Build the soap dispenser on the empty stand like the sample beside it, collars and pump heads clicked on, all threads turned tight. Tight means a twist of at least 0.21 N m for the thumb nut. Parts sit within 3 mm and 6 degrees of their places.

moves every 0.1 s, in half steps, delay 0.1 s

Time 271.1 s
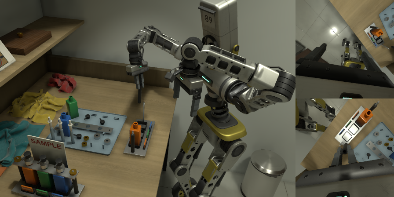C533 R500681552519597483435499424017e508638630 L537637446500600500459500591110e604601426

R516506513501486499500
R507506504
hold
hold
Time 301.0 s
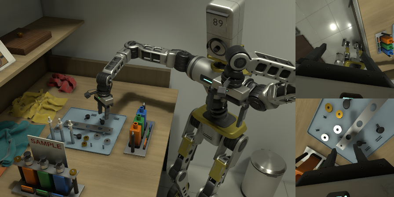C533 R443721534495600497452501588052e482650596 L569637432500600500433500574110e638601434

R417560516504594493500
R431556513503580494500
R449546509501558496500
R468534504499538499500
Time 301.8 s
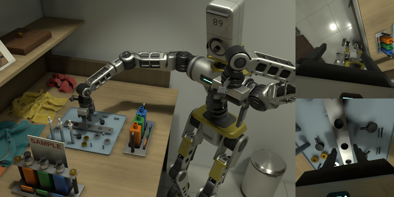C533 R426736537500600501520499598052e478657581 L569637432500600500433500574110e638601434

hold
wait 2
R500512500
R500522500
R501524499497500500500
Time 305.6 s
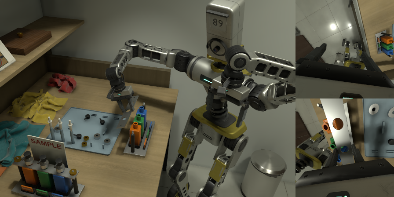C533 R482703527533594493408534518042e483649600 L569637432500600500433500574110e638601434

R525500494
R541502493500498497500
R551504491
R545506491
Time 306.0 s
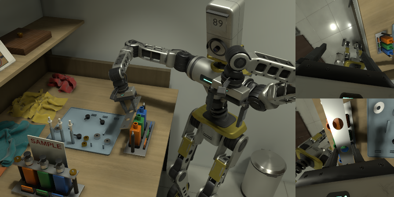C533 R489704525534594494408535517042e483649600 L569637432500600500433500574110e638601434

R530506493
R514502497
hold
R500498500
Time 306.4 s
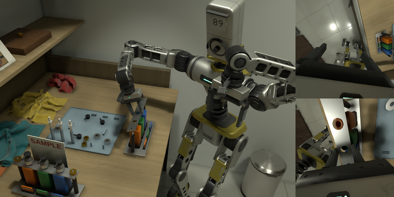C533 R495705524534594494408535517042e483649599 L569637432500600500433500574110e638601434

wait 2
R500502500
R501506499
R501506499
R503504500
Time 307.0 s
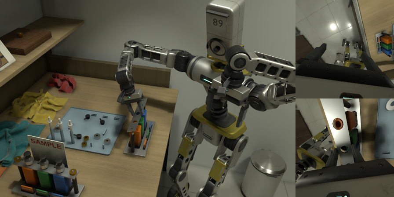C533 R495706524534594494408535517042e483650599 L569637432500600500433500574110e638601434

R506500500
R508500500
R507500499501500507500
R503500500503500517500
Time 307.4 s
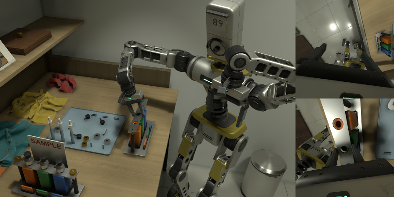C533 R496707524534594494408534517042e483650599 L569637432500600500433500574110e638601434

R500500500504500524500
R499500499506500528500
R497500500506500528500e496484484
R497500500504500524500
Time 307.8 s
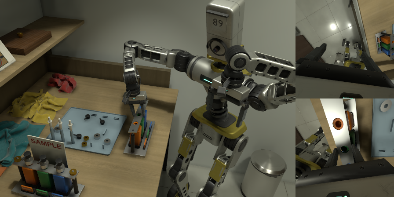C533 R496708524513599498403513519042e482647597 L569637432500600500433500574110e638602434

R497500500503500520500
R497500500503500514500
R499500499503500508500
hold
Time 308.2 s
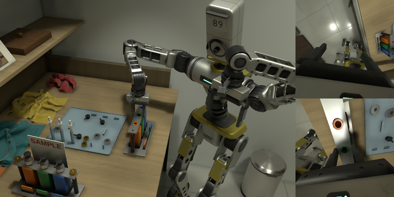C533 R495708524501600500402501519042e481646594 L569637432500600500433500574110e638602434

R501498499
R503498500
R504498501
hold
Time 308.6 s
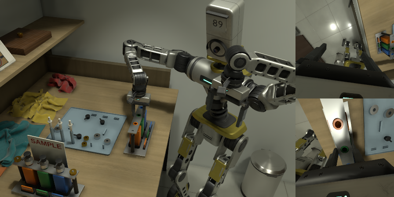C533 R496708524501600500402501519042e481646594 L569637432500600500433500574110e638602434

R500498503
hold
R499500501
R499500499
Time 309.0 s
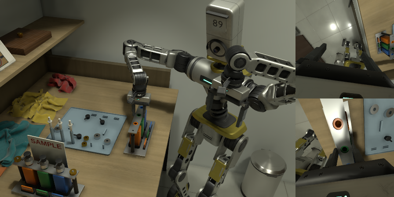C533 R496708524501600500402501519042e481646595 L569637432500600500433500574110e638602434

R500504497
R501508499
R501508501
R500508500
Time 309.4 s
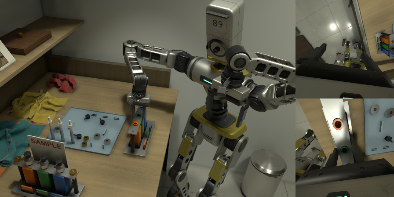C533 R496710524501600500402501519042e481647594 L569637432500600500433500574110e638602434

R500508500
R500510500
R500510500
R500508500
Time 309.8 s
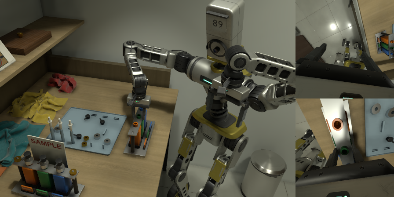C533 R496713524501600500402501519042e481648594 L569637432500600500433500574110e638602434

R500506500
hold
R503502500500500500500
hold
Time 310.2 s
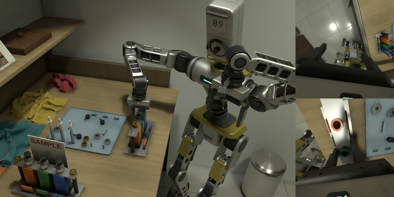C533 R495713524500600500402500519042e481648594 L569637432500600500433500574110e638602434

hold
R500496500
R500496500500500500510
R500496500
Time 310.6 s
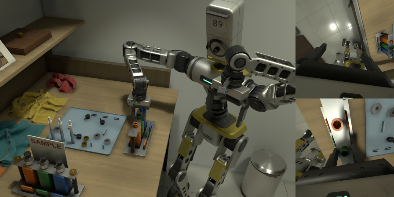C533 R496713524501600500402501519042e481648594 L569637432500600500433500574110e638602434

R500496500
hold
hold
R500500500
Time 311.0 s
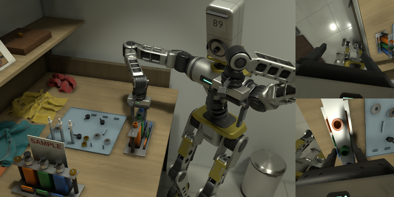C533 R496713524500600500402500519052e481648594 L569637432500600500433500574110e638602434

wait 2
R500486500
R499470499
R493452499499502499500
R483442494499506499497
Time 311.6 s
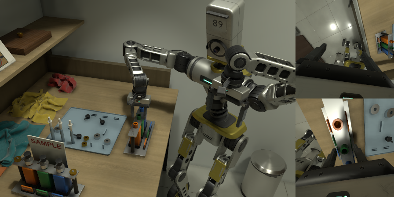C533 R495708524500600500402500519052e481646595 L569637432500600500433500574110e638602434

R463446489497512500500
R440462481494518503500
R418494472492524503500
R402526468490528504495e494504486
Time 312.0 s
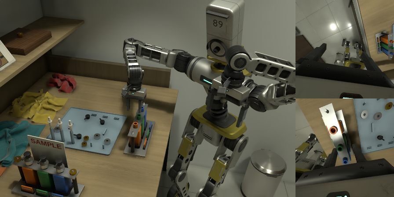C533 R485698521499600496404501530049e481645594 L569637432500600500433500574110e638602434

R394552468490532504500e491510477
R392566467490532504500e490520473
R392574467490532507500e488526463
R391574468492532509496e488528458
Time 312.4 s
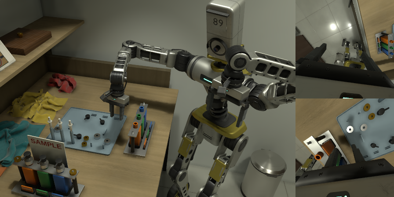C533 R462710513496599490414501551044e479648588 L569637432500600500433500574110e638601434

R392574470492532509500e490528448
R395574470490530510500e491530443
R405570471492528509500
R418564475493524507500
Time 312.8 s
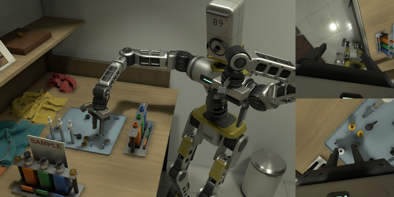C533 R437727506486598486430501572040e477655575 L569637432500600500433500574110e638601434

R439550482496518507500
R460538489497512506500
R482524493
R494514497499502501500
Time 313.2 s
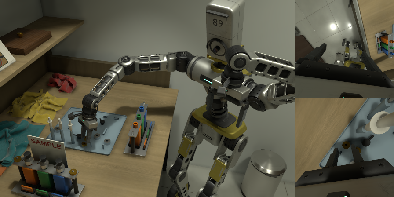C533 R427736503482597485437501578040e477660567 L569637432500600500433500574110e638601434

R499506499
hold
hold
hold
hold
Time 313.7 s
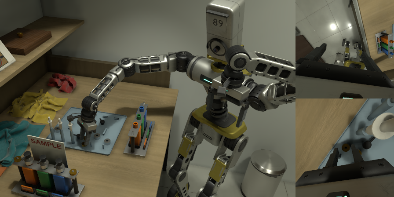C533 R427736503482597485438501578040e477661567 L569637432500600500433500574110e638601434

R499512501
R497524503501500501500
R499528501
R500524500
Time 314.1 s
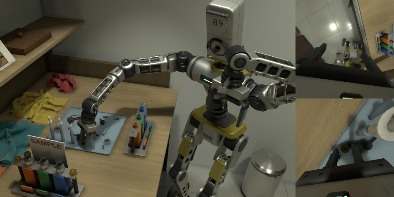C533 R427741503481597485438500578040e478663566 L569637432500600500433500574110e638601434

R500514500
hold
hold
R500500500500500500477
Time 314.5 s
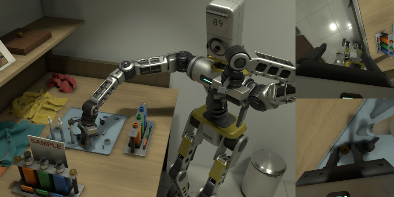C533 R427742503481597485438500578040e478664565 L569637432500600500433500574110e638601434

hold
hold
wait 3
R500488500
R501474499500498500500
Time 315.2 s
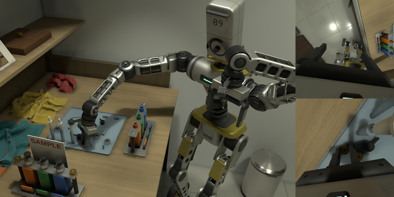C533 R427742503481597485438500578027e478663566 L569637432500600500433500574110e638601434

R510458499500490500500
R523446497500480500500
R540436491500462500500
R558432487500444500500
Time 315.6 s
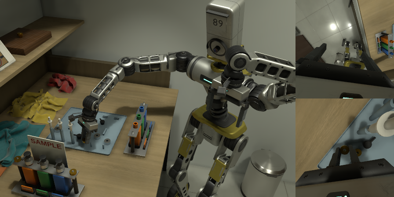C533 R430732503482597483429499571027e477658571 L569637432500600500433500574110e638601434

R578438484500426500500
R592448484501414499500
R599454482501408499500
R602454482500404497500e499480510
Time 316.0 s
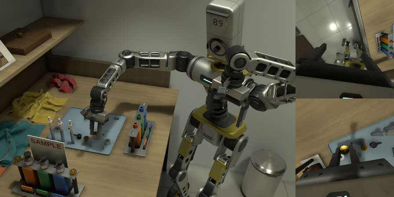C533 R451718499496597476401499511027e477653579 L569637432500600500433500574110e638601434

R602454482500404497500
R602456485501404499500
R600458487501404499500
R595460487501408499500
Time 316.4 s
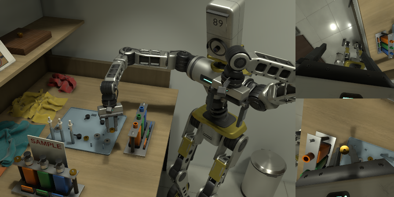C533 R473708495513597481419500442027e477650577 L569637432500600500433500574110e638601434

R583470490501420499500
R568480491499434499500
R548490494499452499500
R530498496500470500500e500496483
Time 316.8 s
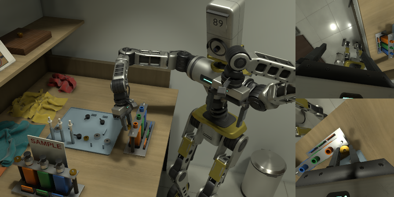C533 R487703494521597489454500411027e477649571 L569637432500600500433500574110e638601434

R514504497500486500500e500496492
R504506499e500500497
hold
R500502500
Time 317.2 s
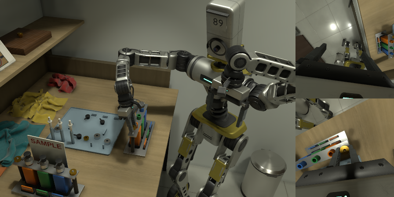C533 R490704493522597491463500407027e477649570 L569637432500600500433500574110e638601434

hold
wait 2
R500502500
R499506499501500499500
R499510499
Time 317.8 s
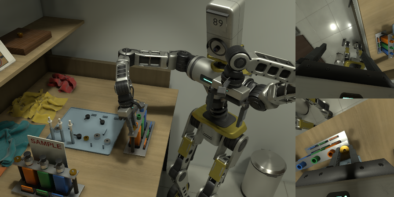C533 R490705493522597491463500407027e477649570 L569637432500600500433500574110e638601434

R499510499
R500510500
R500512500
R500512500
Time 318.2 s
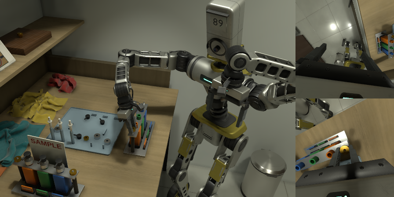C533 R490707493523597492463501407027e477650570 L569637432500600500433500574110e638601434

R500512500
R500510500
R500510500
R500508500
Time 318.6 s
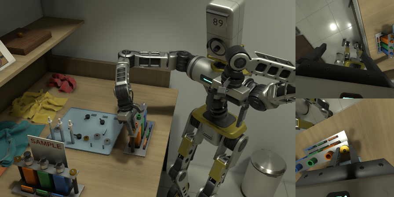C533 R490710493523597492463501407027e477651570 L569637432500600500433500574110e638601434

hold
hold
R500502500500500500510
hold
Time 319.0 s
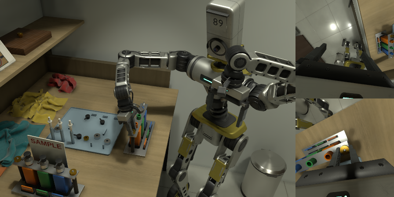C533 R490710493523597491463500407037e477651570 L569637432500600500433500574110e638601434

hold
hold
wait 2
R500502500504500513500
R499502501509500525500
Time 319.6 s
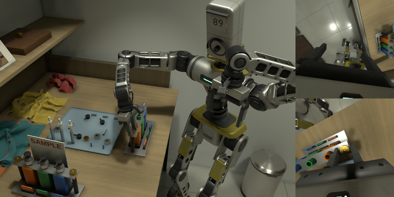C533 R490710493519598493463500407037e477651569 L569637432500600500433500574110e638601434

R497502500512500531500
R497502500512500528500
R500500500507500516500
R500500500503500506500
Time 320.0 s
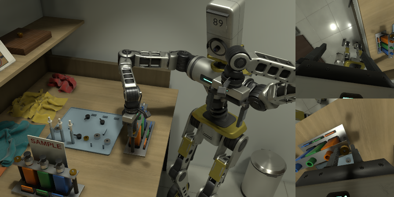C533 R489711493500600500463500407037e477648564 L569637431500600500433500574110e638601434

hold
hold
R501500501500460500500
R501500501500420500500e500496503
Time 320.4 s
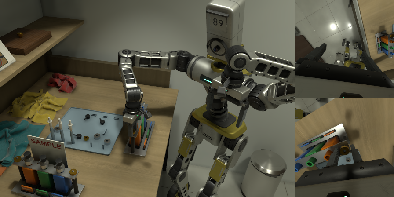C533 R489711493500600500474500403037e477648564 L569637432500600500433500574110e638601434

R500500500501406499500
R500500500501406499500
R500500500499404499500
R499500501499404499500
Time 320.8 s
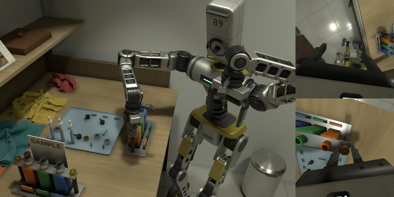C533 R489711493500600500544500410037e477648564 L569637432500600500433500574110e638602434

R500500500500406500500e500496500
R500500500500406500500
R501500499500404500500
R500502500500410500500
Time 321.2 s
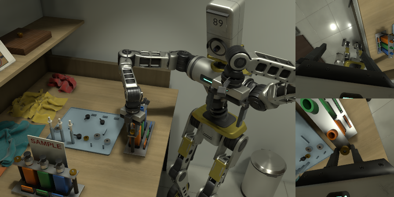C533 R489711493500600500592500462037e477648564 L569637432500600500433500574110e638601434

R500500500500444500500
hold
hold
hold
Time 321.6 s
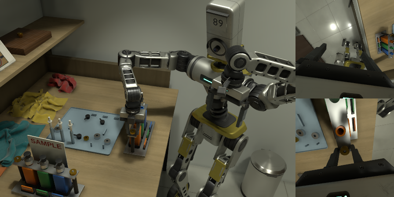C533 R489711493500600500599500486037e477648564 L569637432500600500433500574110e638601434

R500500500500544500480
R500500500500588500500
R500500500500602500500e500494503
R500500500500604500500
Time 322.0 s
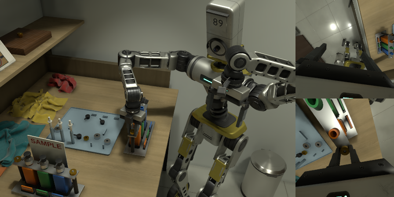C533 R489711493500600500573500431027e477648564 L569637432500600500433500574110e638601434

R500500500500604500500
R500500500500604500500
R500500500501604501500
R499500501501604501500e500492500
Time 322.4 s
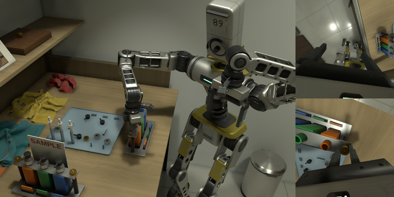C533 R489711493500600500512500401027e477648564 L569637432500600500433500574110e638602434

R499500501500604500500
R499500501500604500500
R499500501500604500500
R499500501501604499500
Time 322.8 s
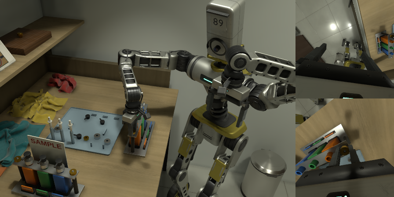C533 R489711493500600500438500421027e477647564 L569637431500600500433500574110e639601434

R499500501501606499500e501490496
R499500501501606501500
R499500501501604501500
R500500503501604499500
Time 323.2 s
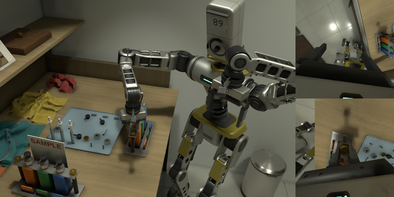C533 R489711493500600500400500498027e477646564 L569637432500600500433500574110e638601434

R500500503500604500500
R500500503500604500500
R500500503501604499500
R501500501501604499500
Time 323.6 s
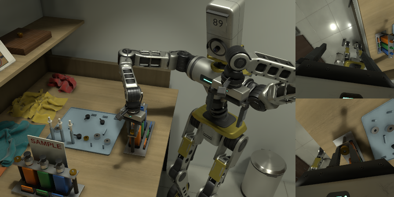C533 R489711493500600500422500562027e477647564 L569637431500600500433500574110e638601434

R501500501501604499500e501490496
R501500501500604500500
R501500501500604500500
R501500501501604499500
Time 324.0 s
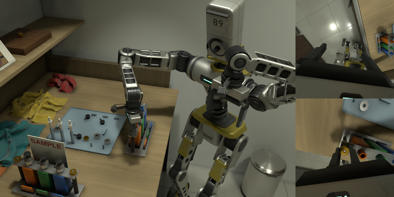C533 R489711493500600500499500600027e477645564 L569637432500600500433500574110e638602434

R501500501501604499500
R501500501500604500500
R501500501500604500500
R500498500501598499500e501490496
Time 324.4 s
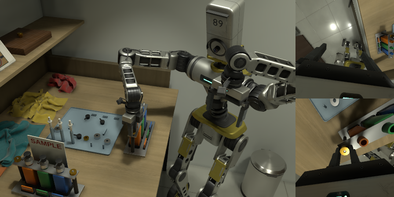C533 R489711493500600500563500578027e477646564 L569637431500600500433500574110e638602434

R500498500501560499500
R500498500500522500500
hold
hold
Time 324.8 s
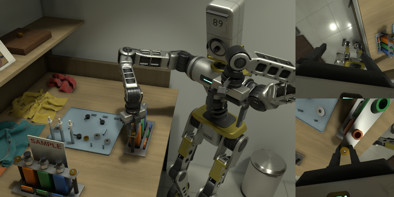C533 R489711493500600500582500558027e477644563 L569637432500600500433500574110e638602434

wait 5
R500496500500452500510
R500496500500404500509
R501500501500390500500
R500502500500388500500
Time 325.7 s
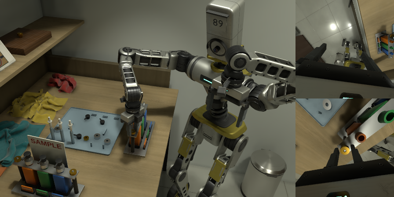C533 R489710493500600500548500588036e477645564 L569637432500600500433500574110e638602434

R500502500501388499500
R500500500500388500500
R500500500500388500500e500496500
R500500500500388500500
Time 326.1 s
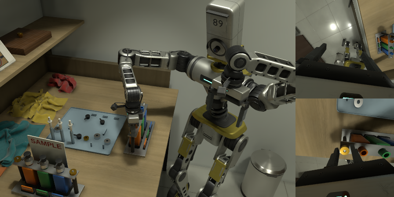C533 R489711493500600500456500590036e477646564 L569637432500600500433500574110e638601434

R500500500500388500500
R500500500500388500500
R500500500500388500500
R500500500500388500500
